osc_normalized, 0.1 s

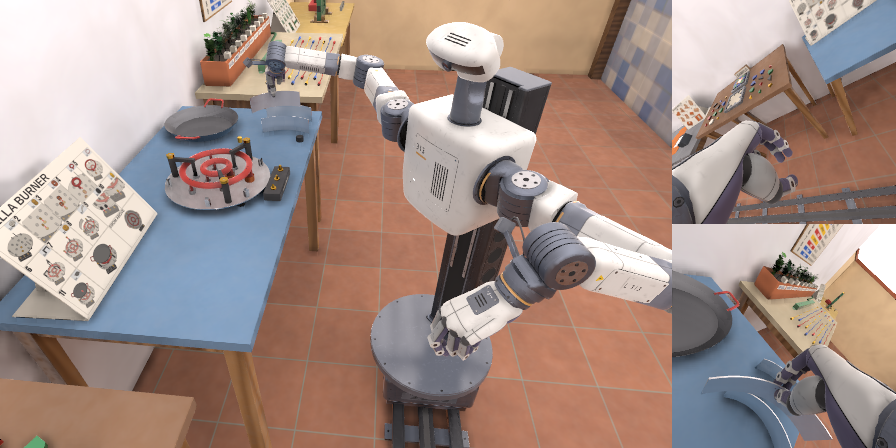R 200 -855 168, -3 -11 -99, -28 -95 12, 0, tips 15 42 124, 24 52 126, 7 54 125, -10 43 56, -22 42 51. L 420 410 223, 0 -1 -100, -94 34 0, 25, tips 15 -27 124, 24 -67 126, 7 -67 126, -10 -40 66, -21 -40 60. Base. Camera 802 681 819, -39 -68 -63, -86 50 -1

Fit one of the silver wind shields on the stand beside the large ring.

[0.090, 0.061, 0.011, 0.011, 0.005, 0.118, 1.00, 0.000, 0.000, 0.000, 0.000, 0.000, 0.000, 0.000, 0.000, 0.000, 0.000, 0.000, 0.000, 0.000, 0.000, 0.000, 0.000, 0.000, 0.000, 0.000, 0.000, 0.000, 0.48, 0.000, 0.000, 0.000, 0.000, 0.000, 0.000, 0.000, 0.000, 0.000, 0.000, 0.000, 0.000, 0.000, 0.000, 0.000, 0.000, 0.000, 0.000]
